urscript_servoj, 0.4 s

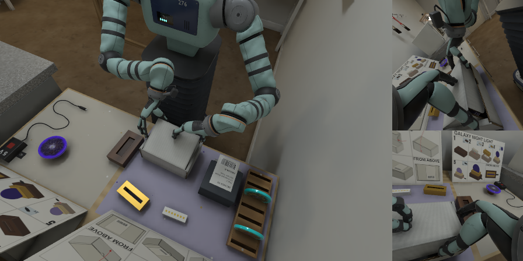R joints 51 4 -54 100 50 -131 168, 455 95 94, 21 47 -85, 75 -64 -17, 76, tips 12 -5 104, 18 84 106, 3 83 105. L joints 30 44 -7 105 116 -107 -6, 453 222 120, -3 -9 -100, -26 96 -8, 81, tips 13 10 103, 17 -88 105, 4 -90 105. Torso joints 249. Base. Camera 792 312 704, -54 -11 -84, -36 93 10
servoj([0.8943, 0.0626, -0.9350, 1.7396, 0.8791, -2.2873, 2.9363]) # right
rq_move(15) # right
set_thumb([0.012, -0.005, 0.104]) # right
set_index([0.018, 0.084, 0.106]) # right
set_middle([0.003, 0.083, 0.105]) # right
servoj([0.5315, 0.7638, -0.1283, 1.8277, 2.0300, -1.8630, -0.1095]) # left
rq_move(0) # left
set_thumb([0.013, 0.010, 0.103]) # left
set_index([0.017, -0.088, 0.105]) # left
set_middle([0.004, -0.090, 0.105]) # left
set_torso([0.249])
set_base([0.000, 0.000, 0.0000])

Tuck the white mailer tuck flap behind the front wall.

servoj([0.8377, 0.0758, -0.8790, 1.8575, 0.9384, -2.4069, 2.9266]) # right
rq_move(19) # right
set_thumb([0.013, -0.005, 0.105]) # right
set_middle([0.003, 0.084, 0.105]) # right
servoj([0.5377, 0.7800, -0.1945, 1.8907, 1.9225, -1.8790, -0.0505]) # left
set_index([0.018, -0.090, 0.104]) # left
set_base([0.000, 0.000, 0.0001])
